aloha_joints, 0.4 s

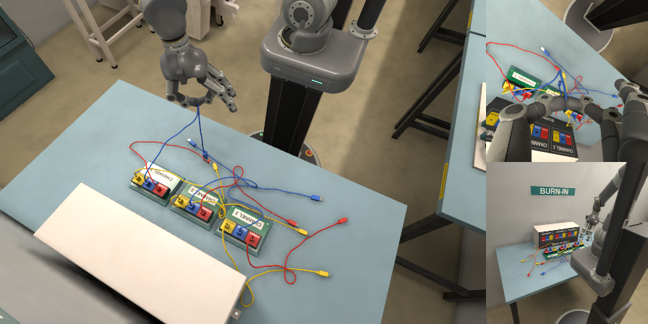R joints 94 17 63 130 -23 55 -160, 377 -183 275, 2 17 -99, -50 85 14, 0, tips 0 -11 157, 30 95 176, 0 5 159, -30 94 176. Torso joints 902. Base. Camera 778 136 839, -44 -20 -87, -43 90 1
[1.642, 0.296, 1.102, 2.266, -0.403, 0.955, -2.788, 0.00, 0.000, -0.011, 0.157, 0.030, 0.095, 0.176, 0.000, 0.005, 0.159, -0.030, 0.094, 0.176, 0.902, 0.000, 0.000, 0.000]

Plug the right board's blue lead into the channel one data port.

[1.811, 0.291, 1.058, 2.381, -0.287, 0.775, -2.788, 0.00, 0.000, 0.007, 0.145, 0.030, 0.094, 0.176, 0.000, -0.024, 0.137, -0.030, 0.094, 0.176, 0.902, 0.000, 0.000, 0.000]
